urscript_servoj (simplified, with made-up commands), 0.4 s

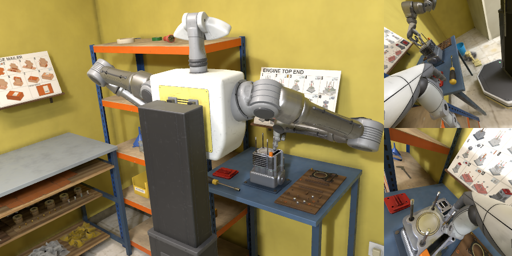R joints 45 50 -70 131 30 -64 69, 508 -55 180, -10 18 -98, 88 47 0, 0, tips 17 38 134, 18 61 135, 7 48 74, -11 45 65. L joints 15 101 -65 140 80 -16 -36, 311 359 116, 0 0 -100, -30 95 0, 74, tips 9 10 133, 16 -112 134, 6 -47 81, -11 -43 72. Torso joints 880. Base. Camera -934 -777 817, 73 61 -31, 62 -78 -8
right: servoj([0.7890, 0.8761, -1.2136, 2.2939, 0.5167, -1.1137, 1.2048])
right: rq_move(255)
right: set_thumb([0.017, 0.038, 0.134])
right: set_index([0.018, 0.061, 0.135])
right: set_middle([0.007, 0.048, 0.074])
right: set_ring([-0.011, 0.045, 0.065])
left: servoj([0.2606, 1.7616, -1.1380, 2.4484, 1.3997, -0.2822, -0.6271])
left: rq_move(74)
left: set_thumb([0.009, 0.010, 0.133])
left: set_index([0.016, -0.112, 0.134])
left: set_middle([0.006, -0.047, 0.081])
left: set_ring([-0.011, -0.043, 0.072])
set_torso([0.880])
set_base([0.000, 0.000, 0.0000])

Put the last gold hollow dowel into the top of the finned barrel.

right: servoj([0.7852, 0.8744, -1.2152, 2.2910, 0.5125, -1.1113, 1.2050])
right: rq_move(237)
right: set_thumb([0.015, 0.034, 0.134])
right: set_index([0.017, 0.067, 0.135])
right: set_middle([0.007, 0.047, 0.078])
right: set_ring([-0.011, 0.044, 0.070])
left: servoj([0.2621, 1.7620, -1.1377, 2.4483, 1.4041, -0.2830, -0.6296])
left: rq_move(73)
left: set_index([0.017, -0.113, 0.134])
set_base([0.000, 0.000, 0.0001])
